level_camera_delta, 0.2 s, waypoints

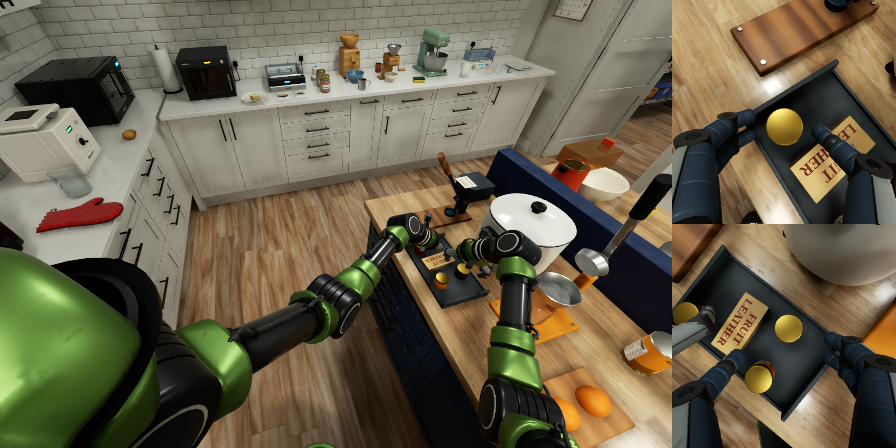R 406 706 519, 19 93 33, 87 0 -50, 87, tips 0 -52 146, 12 51 147, -12 51 147. L 307 749 644, 21 82 53, 93 0 -37, 61, tips 0 39 146, 12 -39 147, -12 -39 146. Base. Head 25 45. Camera 1717, 0 71 71, 100 0 0

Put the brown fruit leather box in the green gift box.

R500500499500500500500t500501500i500500500m500500500 L501513504500500500491t500495500i500505500m500505500 B500500500 E499500
